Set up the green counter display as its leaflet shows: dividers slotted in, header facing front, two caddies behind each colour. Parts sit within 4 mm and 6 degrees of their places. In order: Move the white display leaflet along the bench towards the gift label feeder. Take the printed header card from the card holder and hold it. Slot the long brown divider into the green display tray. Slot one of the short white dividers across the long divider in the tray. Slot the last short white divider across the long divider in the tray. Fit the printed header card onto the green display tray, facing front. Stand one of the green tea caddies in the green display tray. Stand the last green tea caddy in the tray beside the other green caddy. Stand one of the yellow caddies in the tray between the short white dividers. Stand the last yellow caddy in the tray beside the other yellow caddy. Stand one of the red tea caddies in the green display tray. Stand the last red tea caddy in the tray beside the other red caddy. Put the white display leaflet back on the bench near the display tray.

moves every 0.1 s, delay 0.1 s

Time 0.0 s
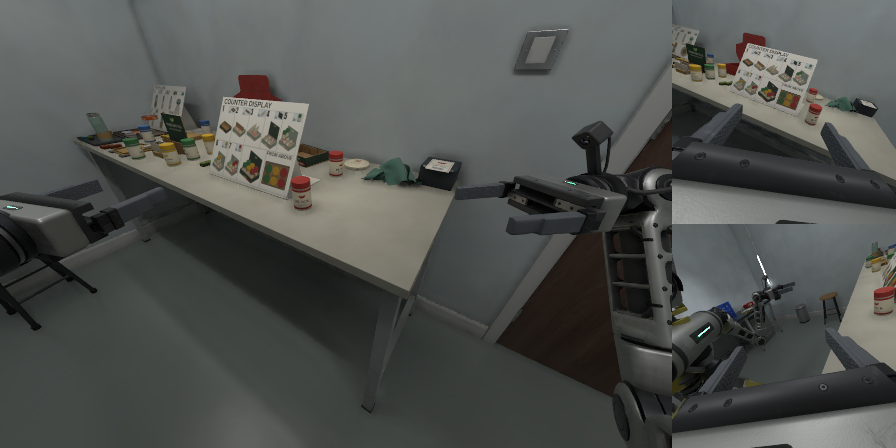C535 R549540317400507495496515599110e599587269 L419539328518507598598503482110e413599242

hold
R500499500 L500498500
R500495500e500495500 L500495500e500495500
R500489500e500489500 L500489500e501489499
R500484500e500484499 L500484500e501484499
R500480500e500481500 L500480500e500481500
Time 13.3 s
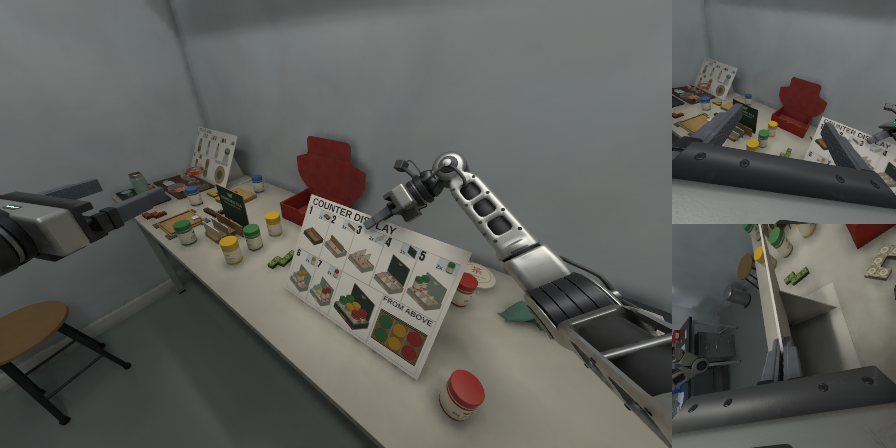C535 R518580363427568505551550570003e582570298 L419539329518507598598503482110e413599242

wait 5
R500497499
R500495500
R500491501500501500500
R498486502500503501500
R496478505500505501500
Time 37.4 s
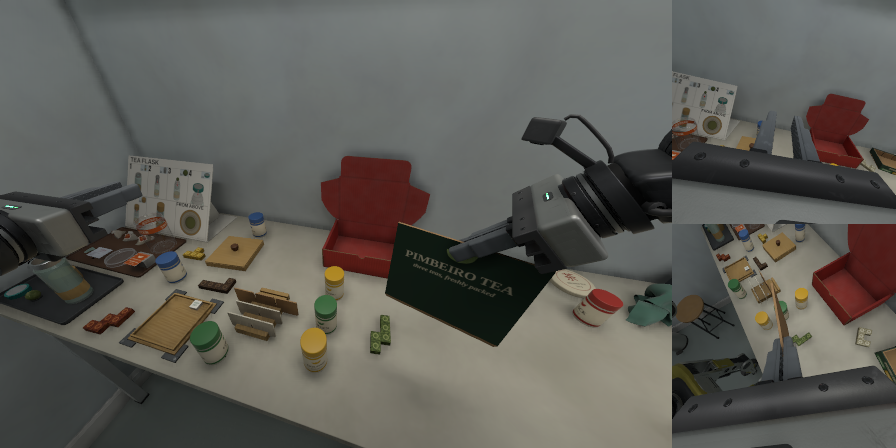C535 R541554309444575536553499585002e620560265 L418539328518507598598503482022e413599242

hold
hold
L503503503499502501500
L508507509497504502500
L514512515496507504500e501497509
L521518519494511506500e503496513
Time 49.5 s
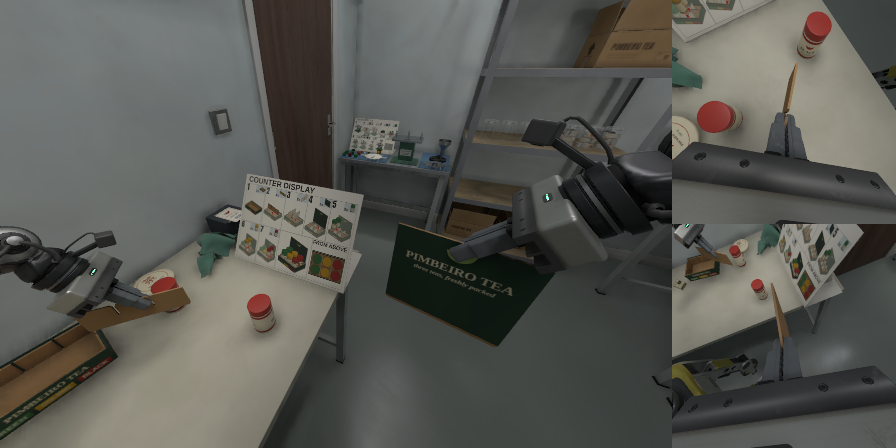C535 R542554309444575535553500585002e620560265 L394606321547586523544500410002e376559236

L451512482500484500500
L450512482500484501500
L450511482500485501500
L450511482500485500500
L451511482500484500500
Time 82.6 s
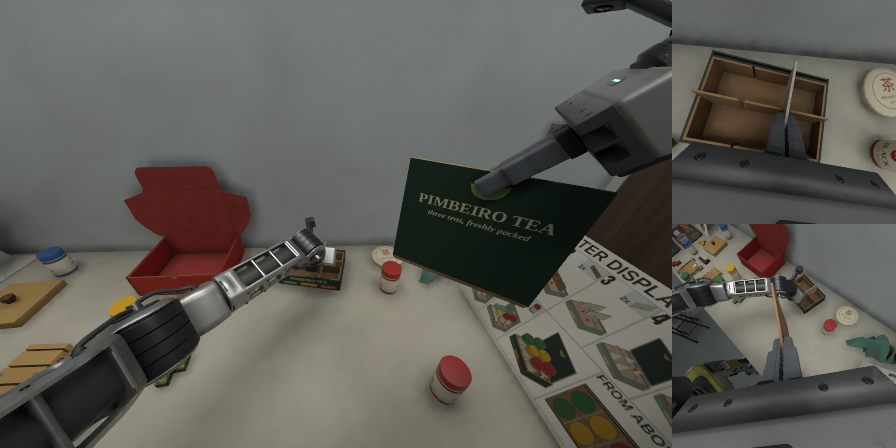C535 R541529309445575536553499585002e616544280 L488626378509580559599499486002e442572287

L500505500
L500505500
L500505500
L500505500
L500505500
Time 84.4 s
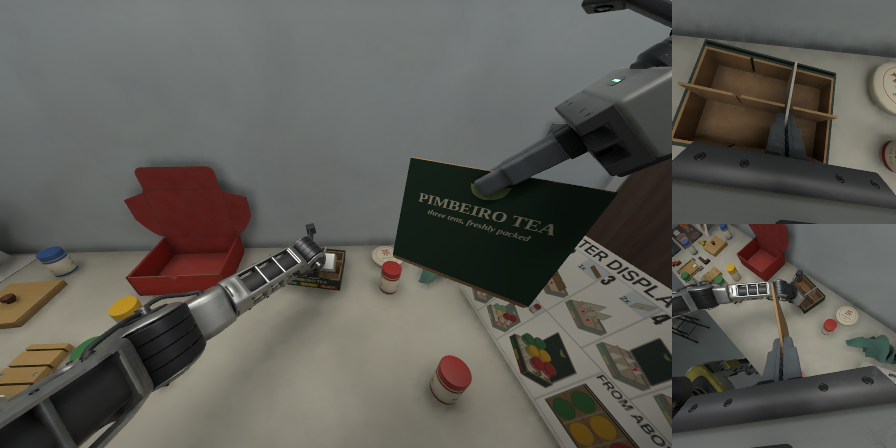C535 R541529309445575536553499585002e616544280 L488631378509580559599500486002e444573286

hold
L500499500
L500494499
L499487497
L497478497500498500500
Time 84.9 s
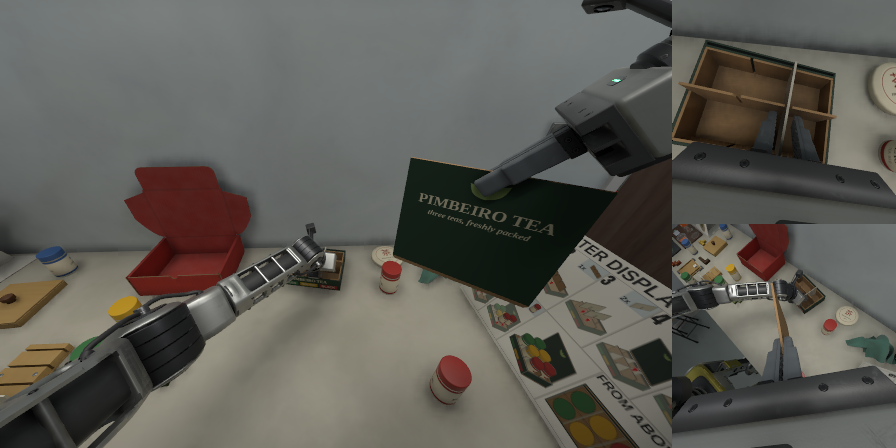C535 R541529309444575536553499585002e616544280 L488630377509580559599499486022e443573286

L493473499500495500500
L486474502500491500500e488486507
L476478503500486500500e487485507
L466481502500484500500e483490503
L458484500499483500500e478488502
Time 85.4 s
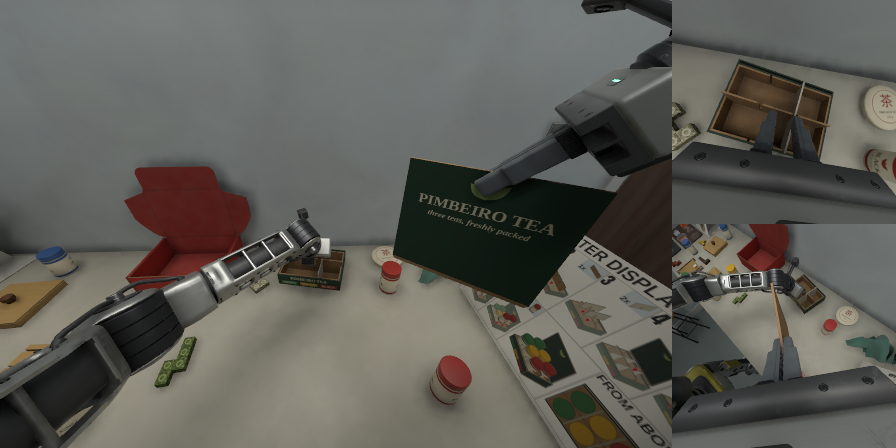C535 R541529309444575536553500585002e616544280 L481617377501580560600500500022e436568288

L451487497499483500500e473489499
L448489494500484501500e470494494
L447491490500485501500
L447492488500486500500
L447494487500487500500
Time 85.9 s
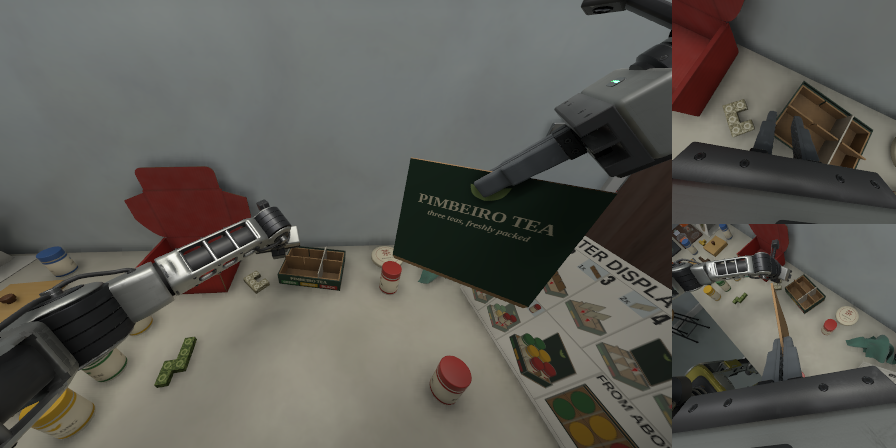C535 R541529309444575536553500585002e616544280 L452609374480580557594500533022e417564284

L447495486500488500500
L448495485500488500500
L449496483500488500500
L449497482500488500500
L449497481499489500500
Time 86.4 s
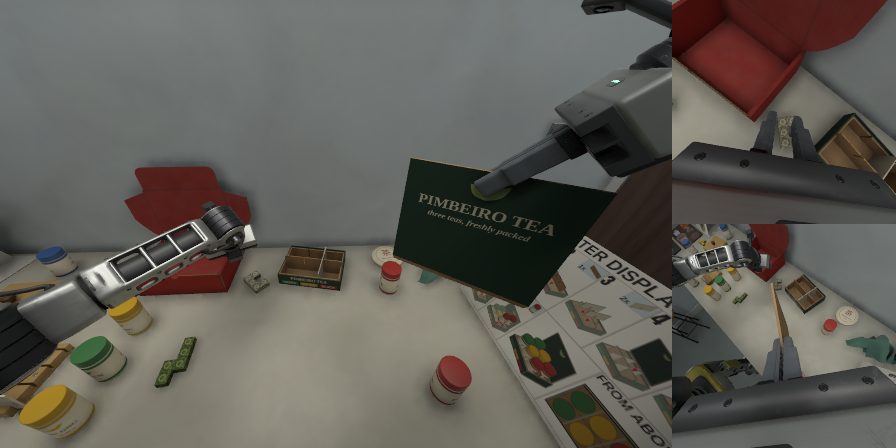C535 R541529309444575536553500585002e616544280 L426607366469580552585499552022e404563277

L449498480499489501500
L450498480500489501500
L451499479500489500500
L450499477500489500500
L451499476500489500500
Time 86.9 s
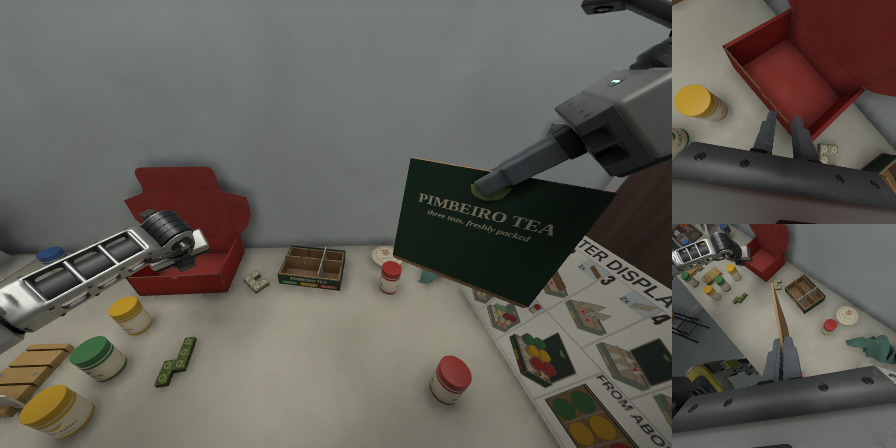C535 R541529309444575536553500585002e616544280 L398606354459580543572500569022e390561265

L452500474500489500500
L453500473500488500500
L454500472500488500500
L455500470500488500500
L457502468499488500500
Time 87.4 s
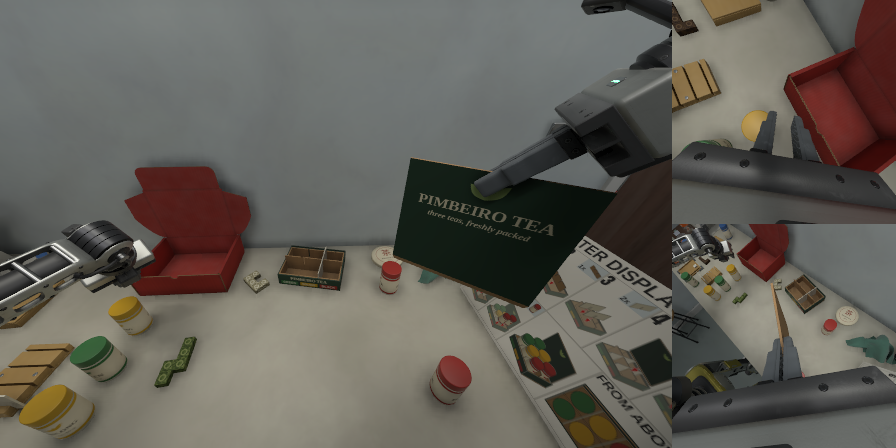C535 R541529309444575536553500585002e616544280 L369605338449580532553500584022e379557248

L458502466500487501500
L460503463500486501500
L464504460500485500500
L468504457500484500500
L475505453500484500500
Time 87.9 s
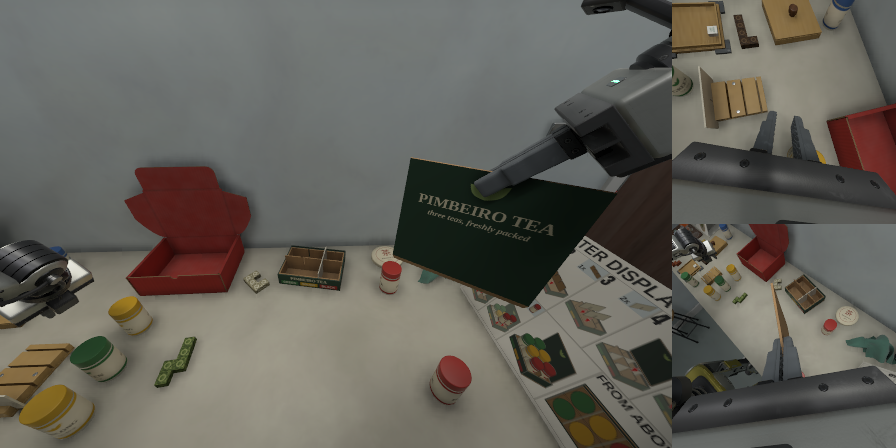C535 R541529309444575536553500585002e616544280 L347607317442580518529500596022e374552234

L484506451499483500500
L494507451499483500500
L501507455500485500500
L504505466500489500500
L505503479499493500500
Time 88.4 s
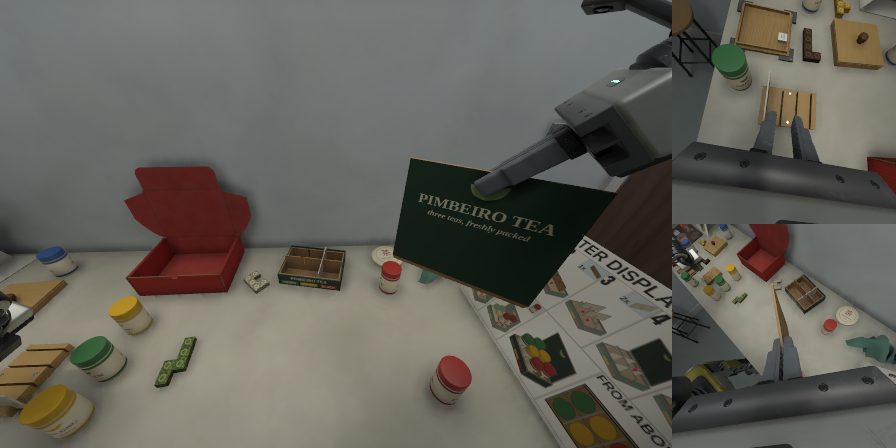C535 R541529309444575536553499585002e616544280 L342610291439580500500500600022e371544222

L503502491499496500500
hold
hold
hold
L497507500
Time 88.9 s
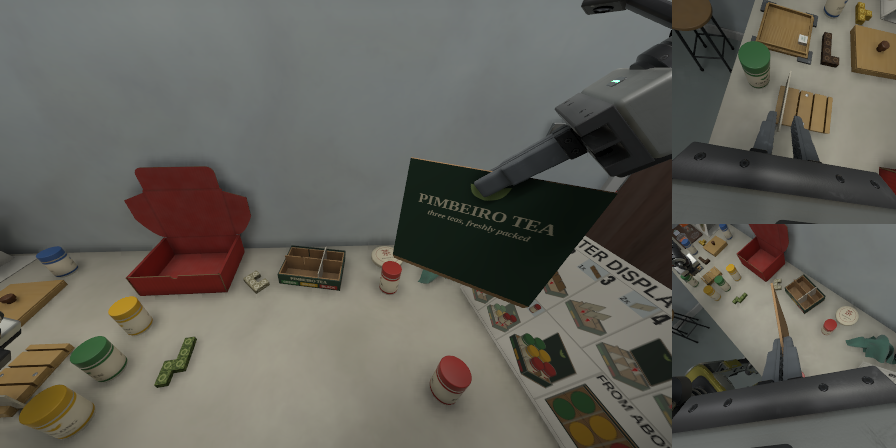C535 R541529309445575536553499585002e616544280 L343611287440580496495500600022e371544221

L493516500
L489527500
L486534501
L485533501
L487527500
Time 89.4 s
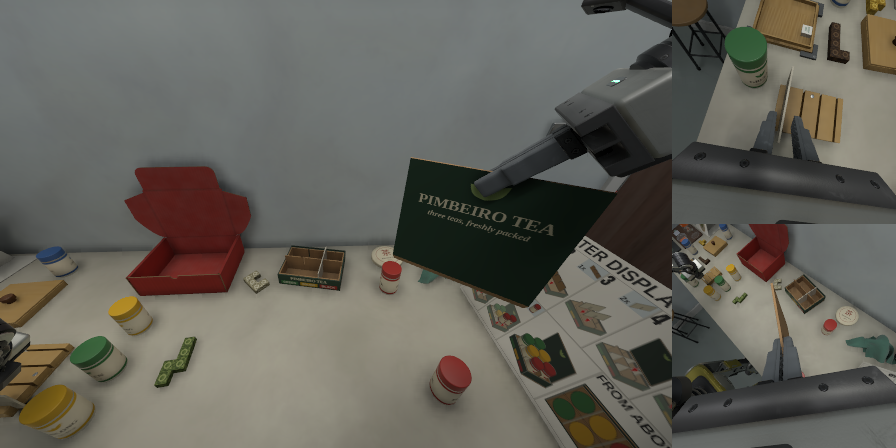C535 R541529309444575536553499585002e616544280 L338624287440580496495501600022e372548224

L491517499
L495510499
L498504500
hold
hold
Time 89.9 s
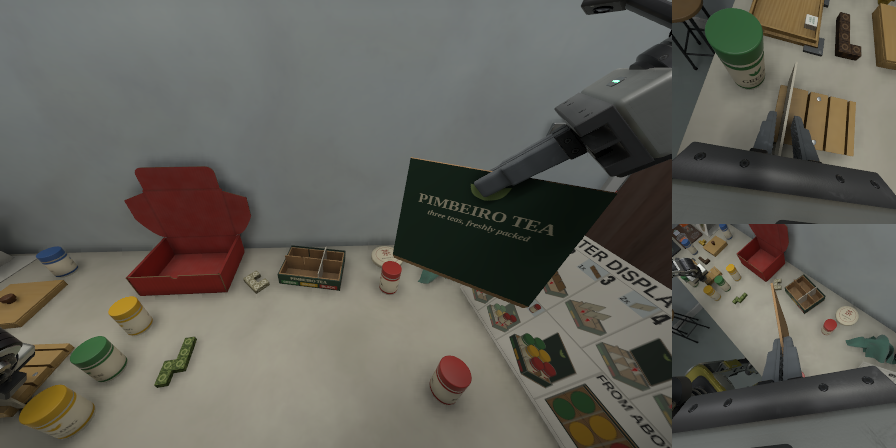C535 R541529309445575536553499585002e616544280 L334631287440580496495501600022e373553226

L500500500501500500478
L500500500
hold
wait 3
L500497500
L500494500
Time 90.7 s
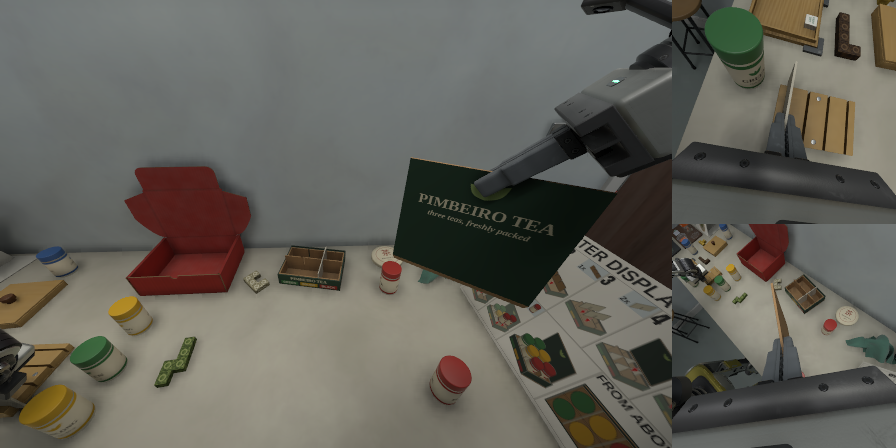C535 R541529309445575536553499585002e616544280 L334631287440580497495500600002e373552226

L500489500
L500484500
L500476501500501500500
L500469503500502500500
L501466508500506500500
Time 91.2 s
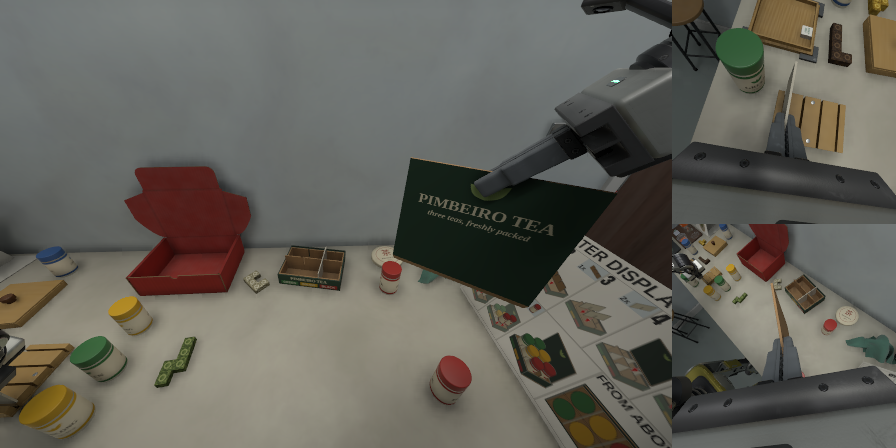C535 R541529309445575536553499585002e616544280 L334623287439580498496499600002e372548224

L503466515499510500500
L509469522499514500500
L516472529500517500500
L524475533500518500500
L531478535500517500500
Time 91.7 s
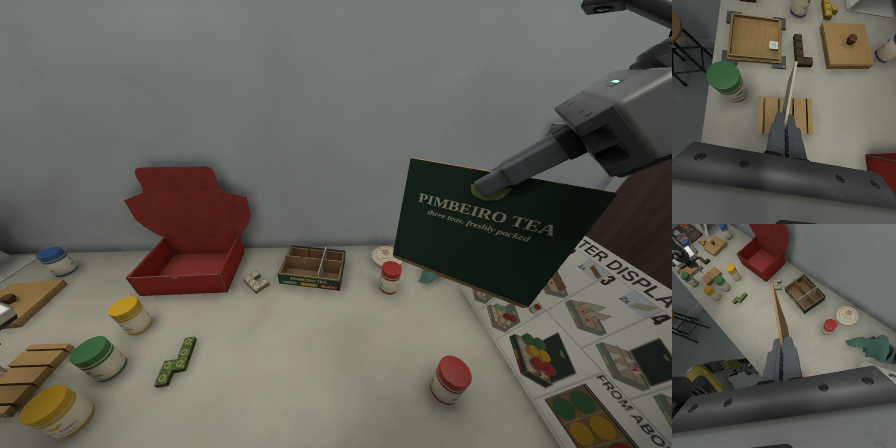C535 R541529309445575536553499585002e616544280 L338605297440580510517500599002e371543222

L535481536500516500500
L538485536500515500500e503509521
L540488535501514500500
L541489534501513500500
L542492533500512500500
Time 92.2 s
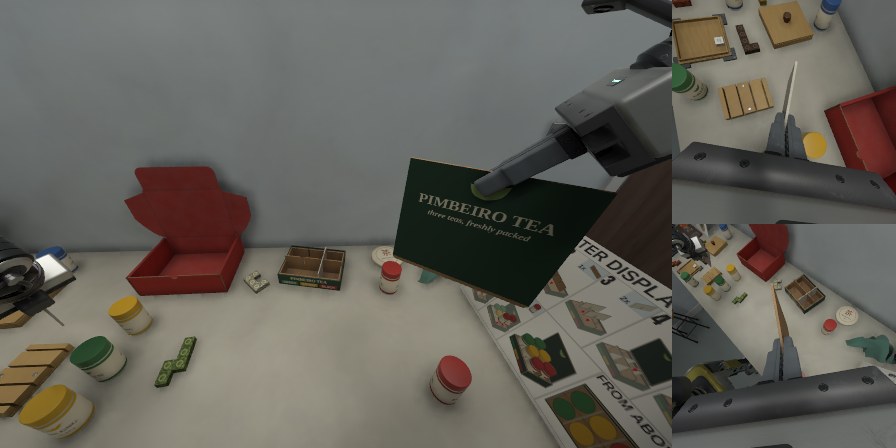C535 R541529309445575536553499585002e616544280 L360595319447580529548500588002e373549234

L543493533500512500500
L544495532500512500500
L544496532500512500500
L544497531500511499500
L545498530500511499500
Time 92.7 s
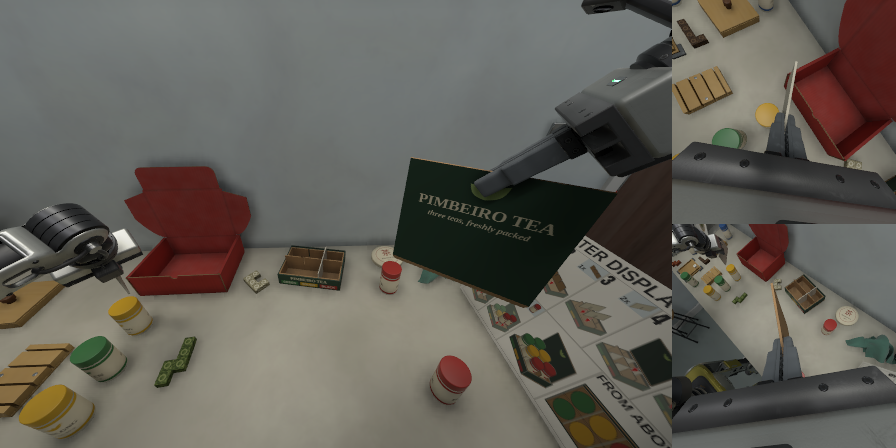C535 R541529309445575536553499585002e616544280 L384591337455580540567500575002e381556252

L545499530500511500500e518504530
L546500530501511500500
L546501529501512500500
L546503528500512500500
L546503527500511500500
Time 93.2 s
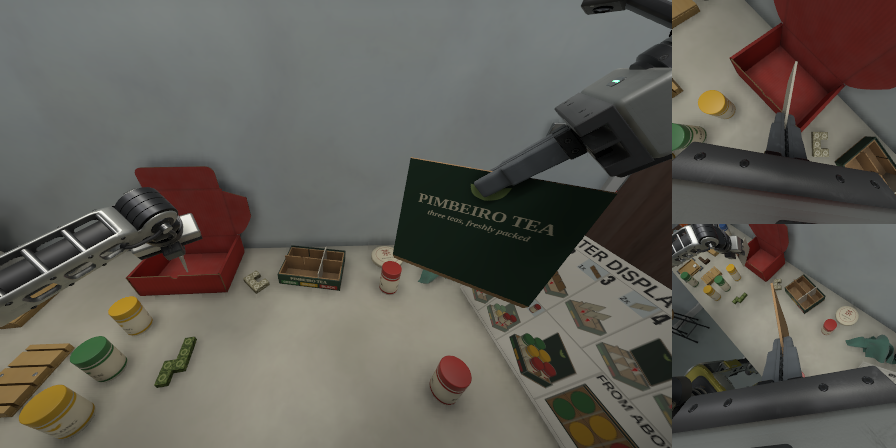C535 R541529309445575536553499585002e616544280 L409591354465580549581500558002e392559268

L547505527500512500500
L548506526500512500500
L548507525501512500500
L548509525501513500500
L548511523500514499500
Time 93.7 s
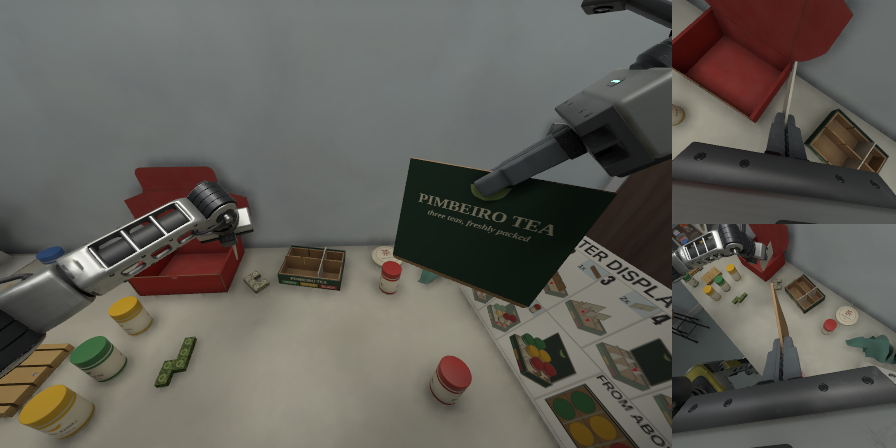C535 R541529309445575536553499585002e616544280 L435595369476580556592500539002e409560281

L548514521500515499500
L547517519500516500500
L545520515500517500500
L542523511501517500500
L535526505501517500500
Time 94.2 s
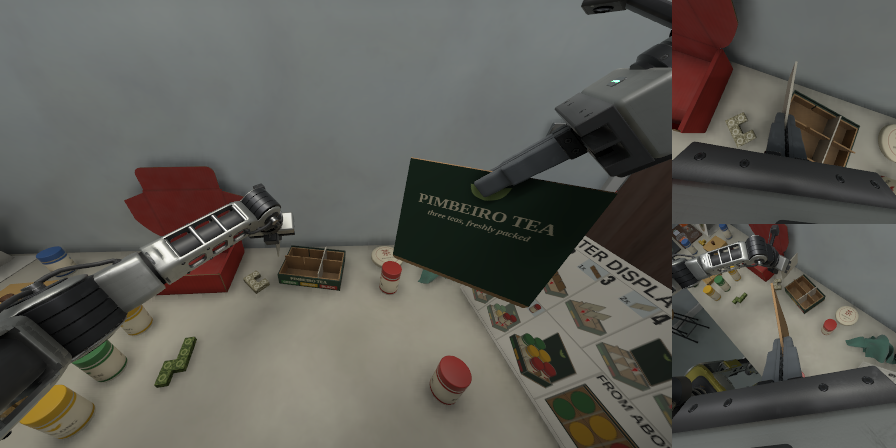C535 R541529309445575536553499584002e616544280 L459603379492580559599500513002e422562287

L528526500500516499500
L518520498500512499500
L510514497500508500500
L504507498500504500500
hold
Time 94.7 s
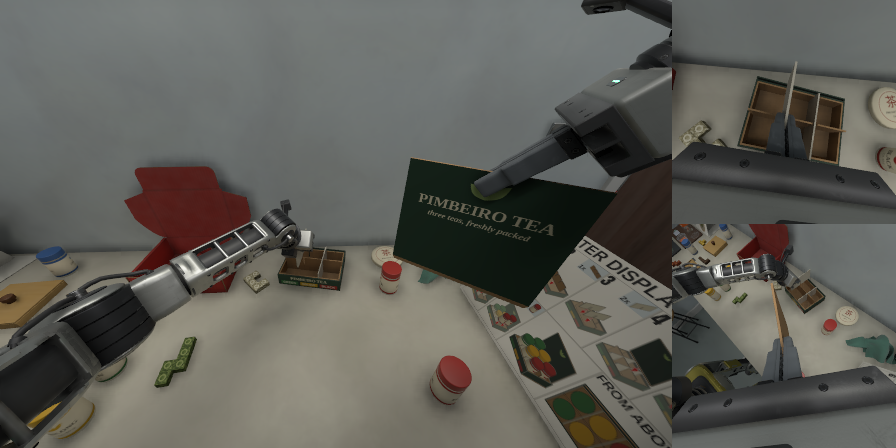C535 R541529309444575536553499585002e616544280 L473615380508580560599500487002e428566287

hold
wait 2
L499501500
L500504500
L500507500
L500509500
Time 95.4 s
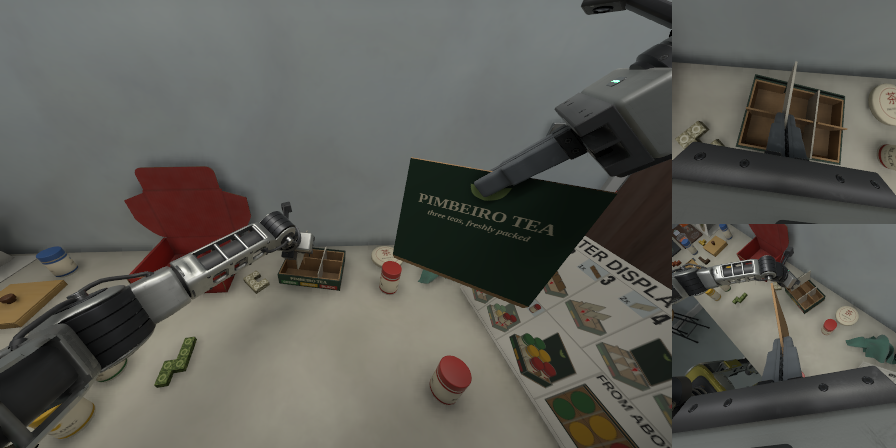C535 R541529309445575536553499585002e616544280 L472616380508580560599500486002e428567287

L500510500
L500510500
L500507500
L500504500
hold
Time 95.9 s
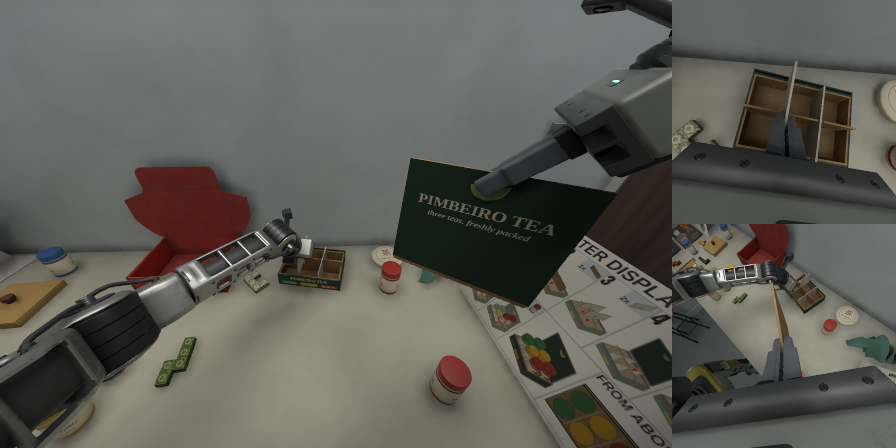C535 R541529309445575536553499585002e616544280 L472621380508580560599500486002e429568286

hold
hold
L500500500
L500500500500501500500
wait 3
L500501500
L500504500
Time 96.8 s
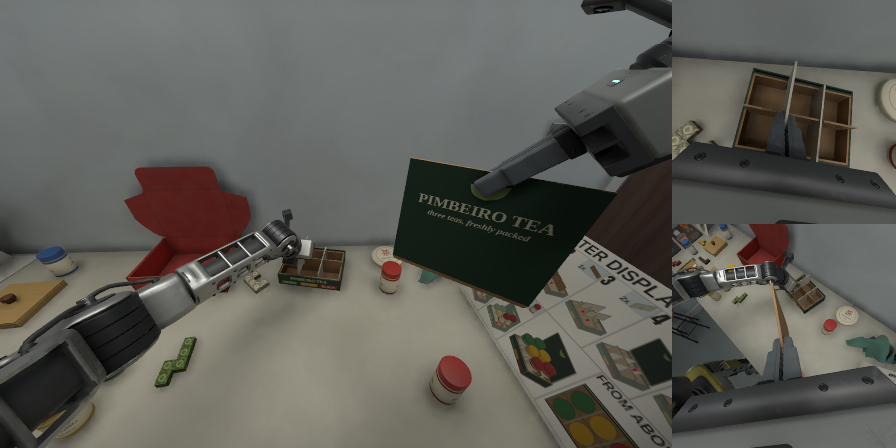C535 R541529309445575536553499585002e616544280 L472621380509580560599500486002e429568286

L500506500
L500506500
L500506500
L500506500
L500506500
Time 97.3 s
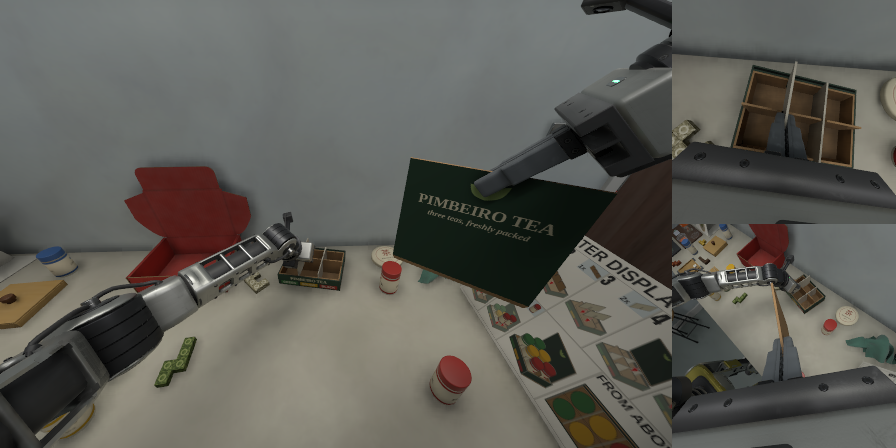C535 R541529309445575536553499585002e616544280 L472624380509580560599500486002e430570286

L500505500
L500505500
L500506500
L500506500
L500505500
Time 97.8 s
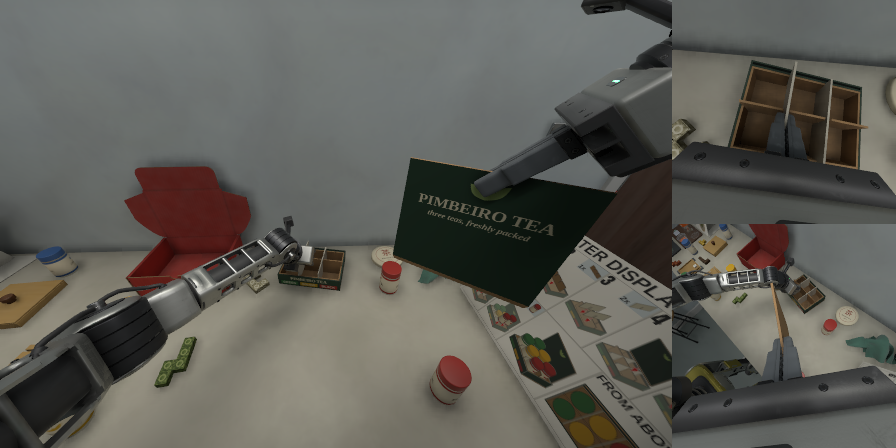C535 R541529309445575536553499585002e616544280 L472627380509580560599500486002e432571286

L500505500
L500505500
L500506500
L500506500
L500506500
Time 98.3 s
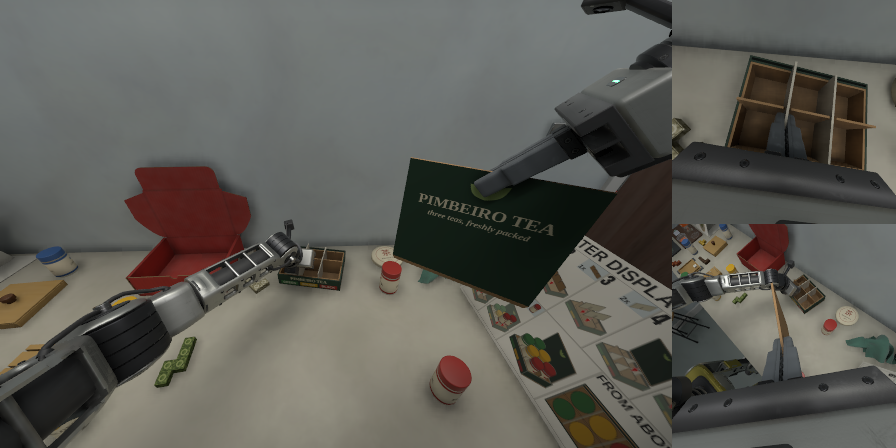C535 R541529309445575536553499585002e616544280 L472630380509580560599500486002e433571286

L500505500
L500504499
hold
hold
L500500500
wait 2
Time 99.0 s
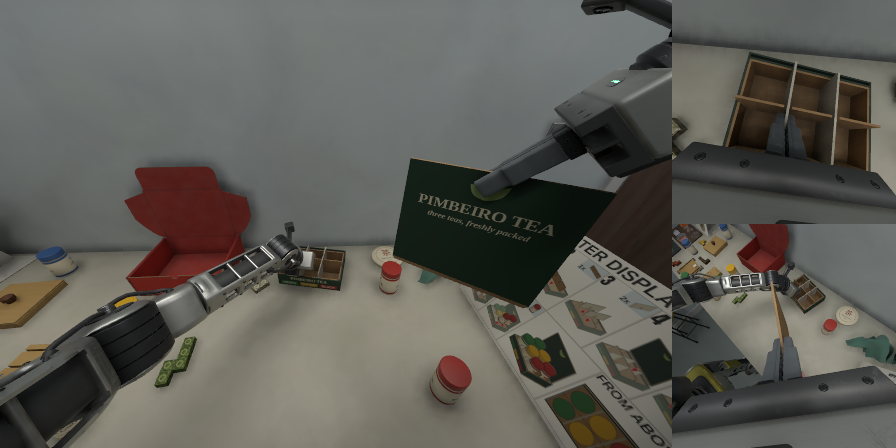C535 R541529309445575536553499585002e616544280 L473631380509580560599500486002e433572286

hold
L500500500500500500520
hold
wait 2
L500499500
L499496498
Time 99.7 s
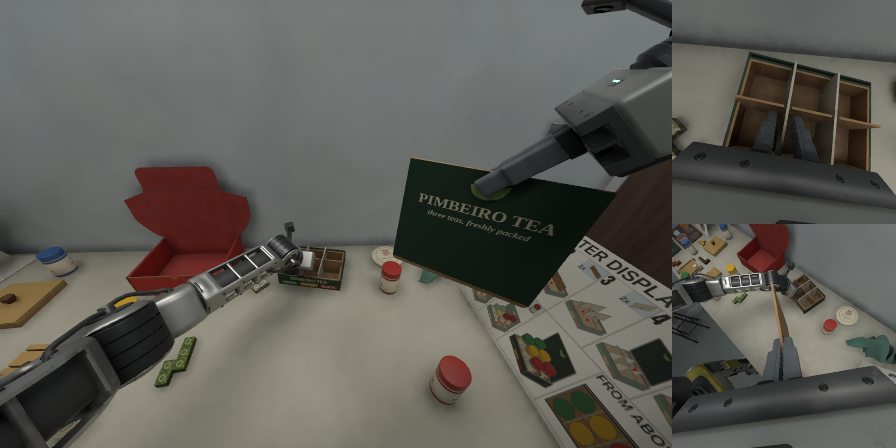C535 R541529309445575536553499585002e616544280 L473631380509580560599500486022e433572286

L498490496
L496479495500499500500
L492471492501497500500
L483470487502495500500
L474473483502495500500
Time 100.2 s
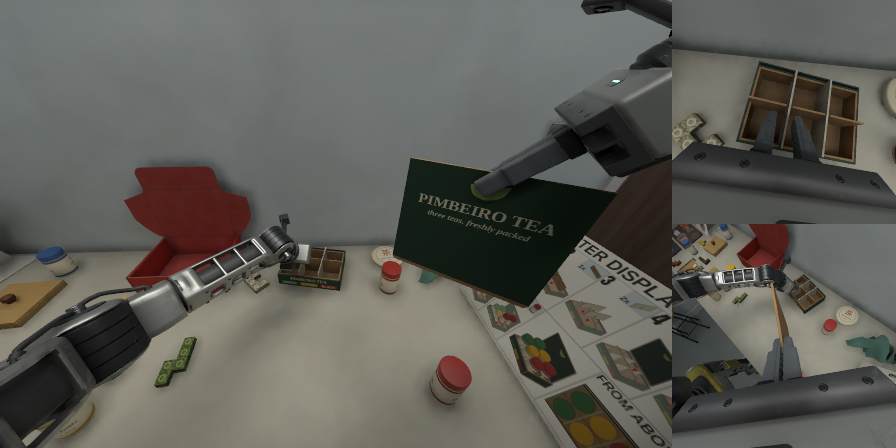C535 R541529309444575535553500585002e616544280 L470621376507579561599500489022e426570285

L466479479502494499500
L461484476503494499500
L459487475502495500500
L459488475502496500500
L459489475502496500500
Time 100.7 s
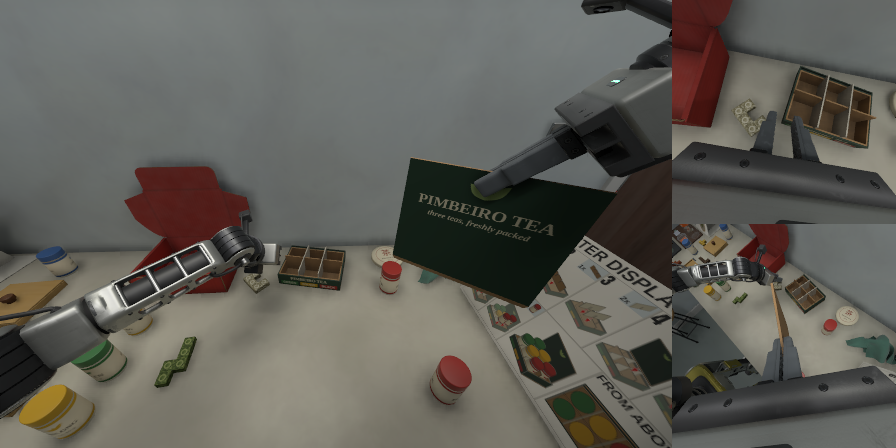C535 R541529309444575535553500585002e616544280 L450610364501576565600500499022e405569274

L458490474502495500500
L459490474501496500500
L459490475501496500500
L459490475502496500500
L460490475502496500500e474481466
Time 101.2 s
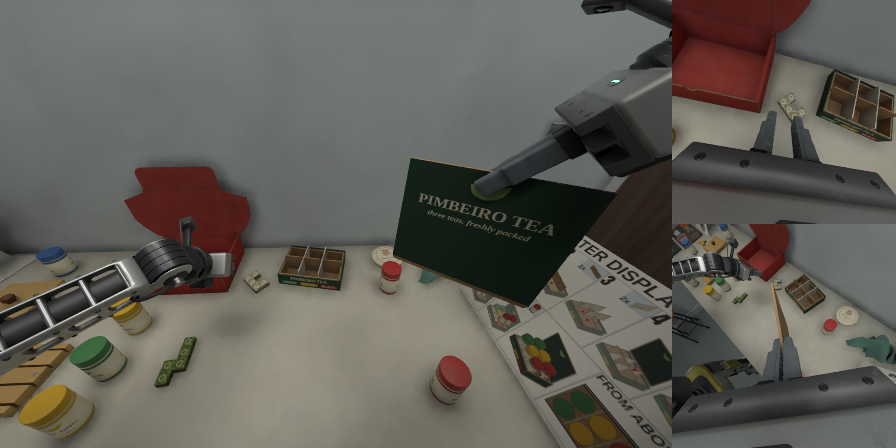C535 R541529309444575535553500585002e616544280 L427604349495573568600500507022e387565257

L462490476502496500500
L467490480501496501500
L477493486501497501500
L487496492
L495498497
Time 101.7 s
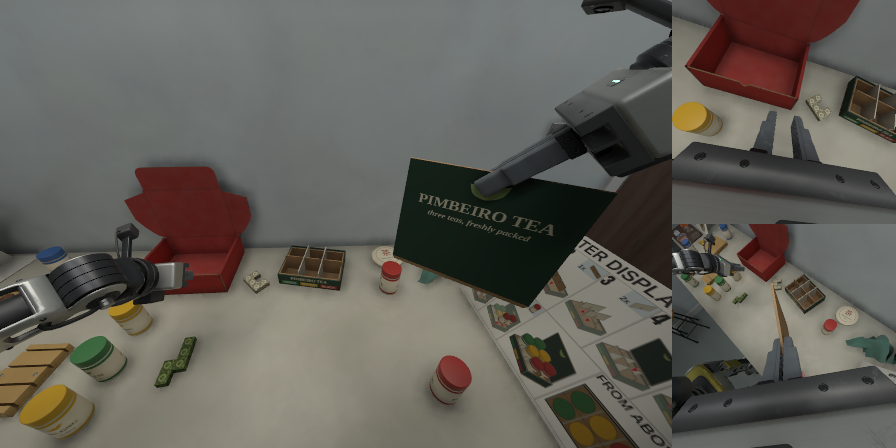C535 R541529309444575536553499585002e616544280 L410599338490571570599500514022e376556240

L498500500
hold
hold
B500500502
B499500508
B498500517
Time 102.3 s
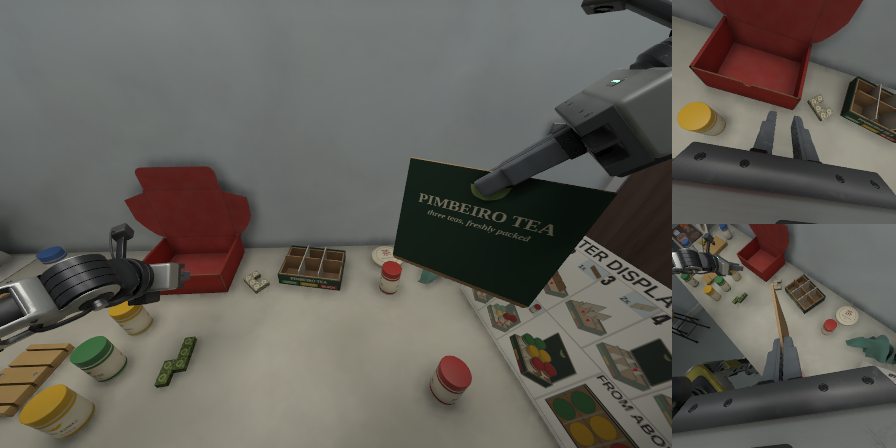C535 R541529309444575536553499585002e616544280 L409599338490571570599500514022e376555238

B496500528
R499500500 L499500499 B495500538
B493500547
B492500554
L500500499500499500500 B492499561
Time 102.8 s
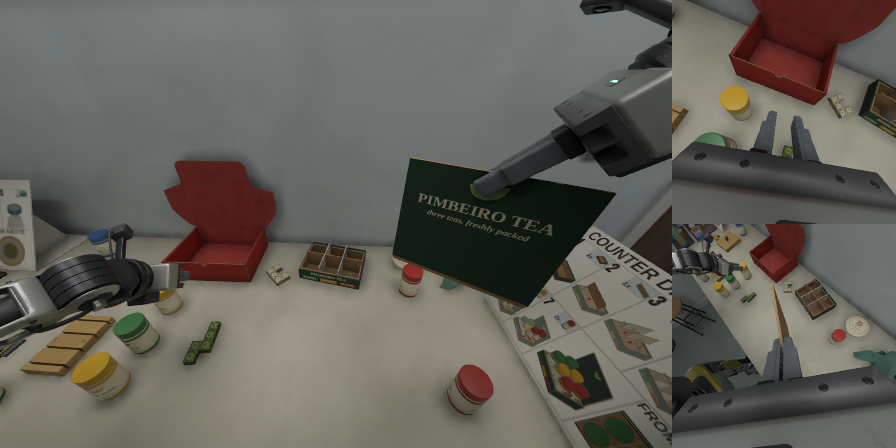C535 R541529309444575535553500585002e616544280 L409599338490571570599500514022e376555239

B491499568
L500500500 B490499573
R499500500 B490499575
B490499577
L500500500 B490500578
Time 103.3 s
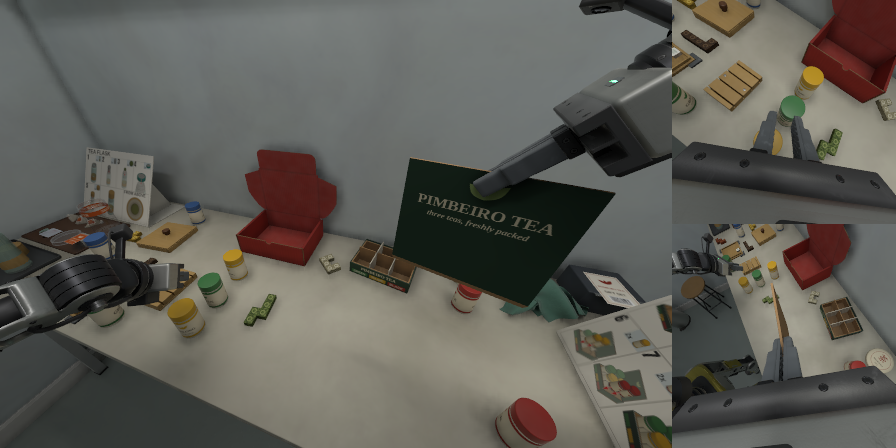C535 R541529309445575535553499585002e614544283 L409599338490571570599500514022e375555234

B490500577
B490499574
B490499571
B491499566
B492500560
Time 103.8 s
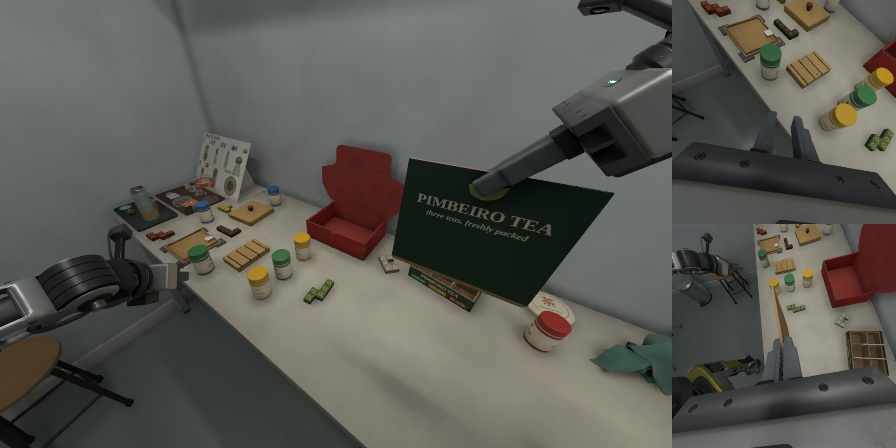C535 R541529309445575535553500585002e614544282 L409599337490571570599500514022e375555235

B493500552
L501500501 B494500544
B495500535
R501500500 B497500526
B498500516
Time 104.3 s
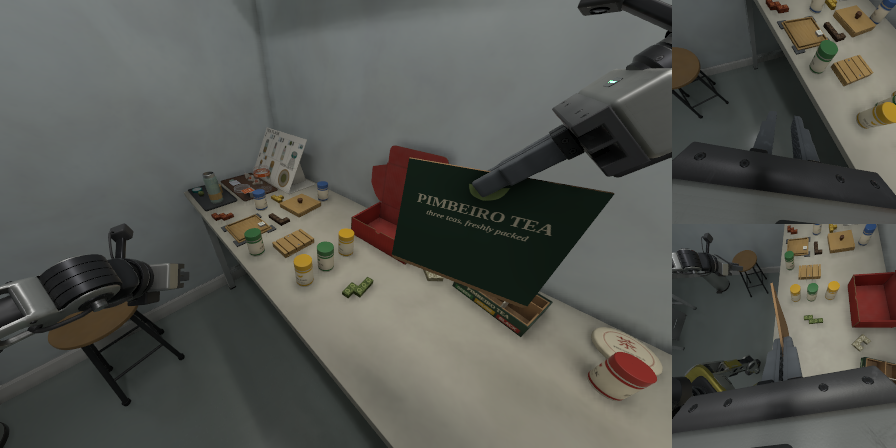C535 R541529309445575536553499585002e615544281 L409599338490571570599500514022e376555238

R501500500 L501500501
hold
hold
R500500500
hold
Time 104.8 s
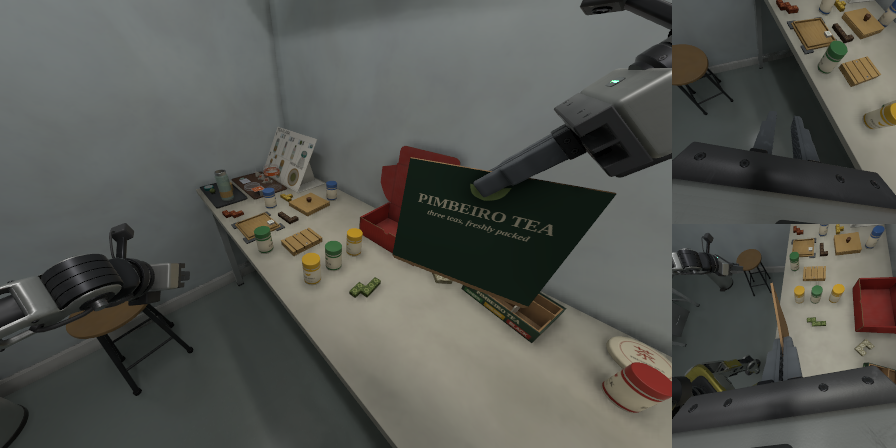C535 R541529309444575536553499585002e616544280 L409599338490571570599500514022e376555239

hold
R506501504500501500500
R514502509500502500500
R524504516500504500500
R532506523500505500500
R536510527500505500500
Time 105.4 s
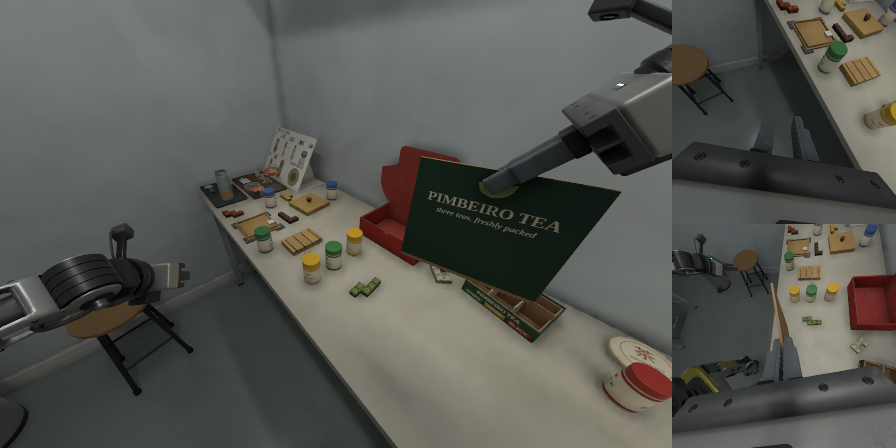C535 R547530313446575537556500583002e619545275 L409599338490571570599500514022e376555239

R537514530500506500500
R537516531500507500500
R535519531500506500500e503508489
R534521531501506499500
R533523531501506499500
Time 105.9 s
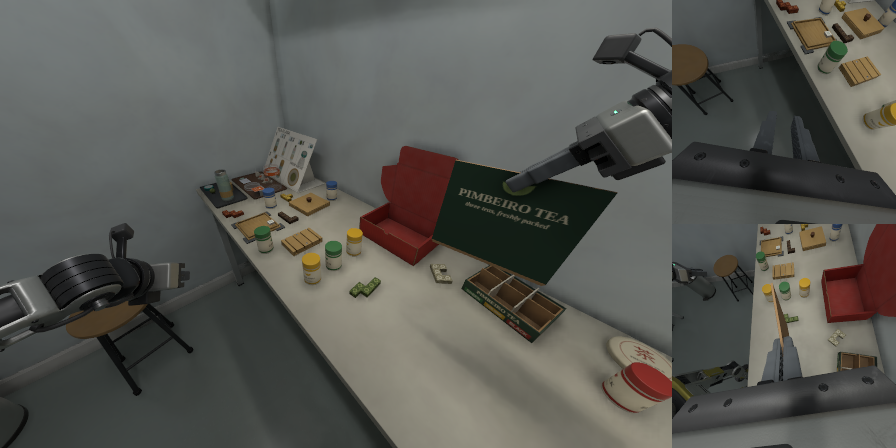C535 R569539331450575543565500576002e624549264 L409599338490571570599500514022e376555239

R533524530500506500500
R533526529500506500500
R533527528500506500500
R533527527500505500500
R534527525500505500500
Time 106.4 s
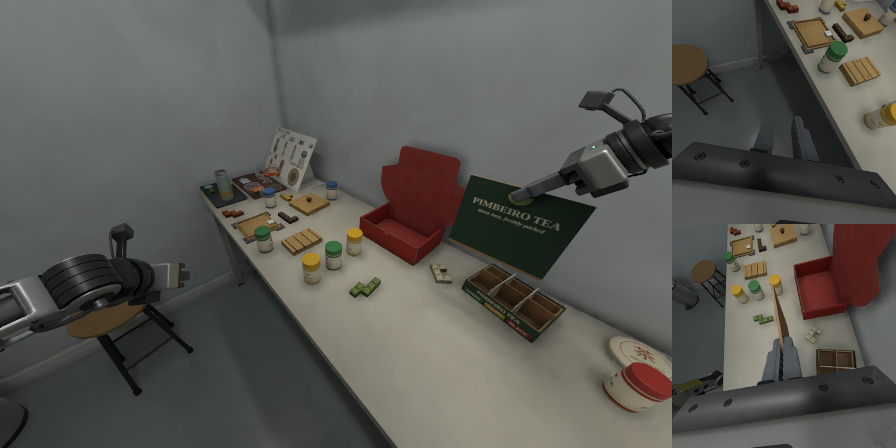C535 R586552346454575548572500569002e623553263 L409599338490571570599500514022e376555239

R535528523500506499500
R536528521500506499500
R537528519500505500500
R539528516500506500500
R540528513501506500500e495508506
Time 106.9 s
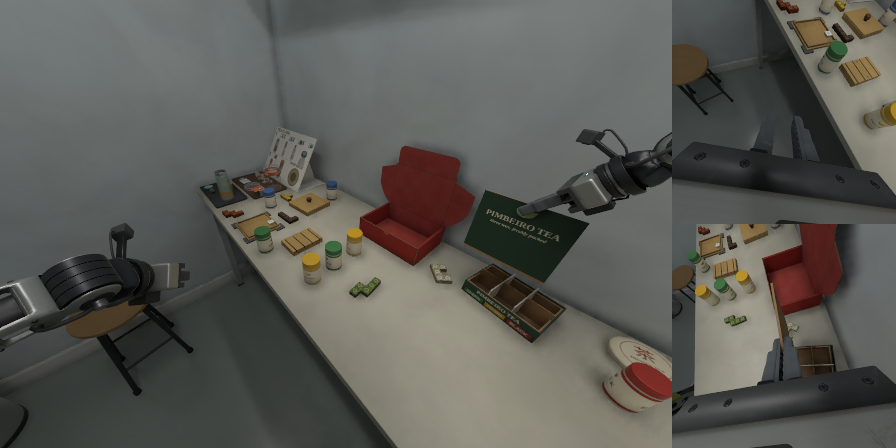C535 R605567359459575552579500562002e621556265 L409599338490571570599500514022e376555239

R541526509501505500500
R543525507500505499500
R542522504500505499500
R538519501500505500500
R528514499500504500500
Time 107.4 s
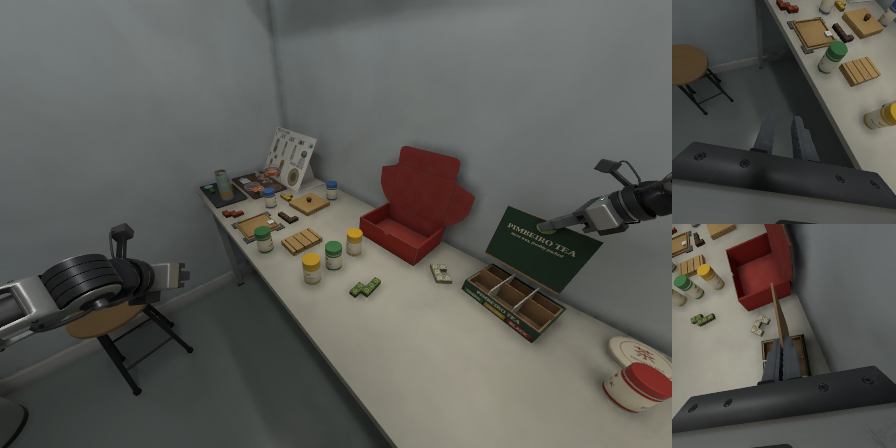C535 R630583364465575556585500553002e619557270 L409599338490571570599500514022e376555239

R518509499
R509504500
hold
hold
hold
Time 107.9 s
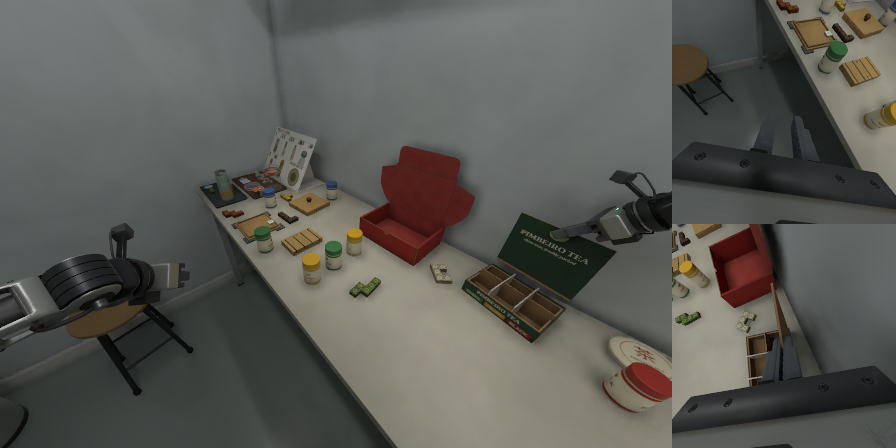C535 R637586364466575557586500551002e618557272 L409599338490571570599500514022e376555239

R500501499
R500503499
R500506499
R500509499
R500510500
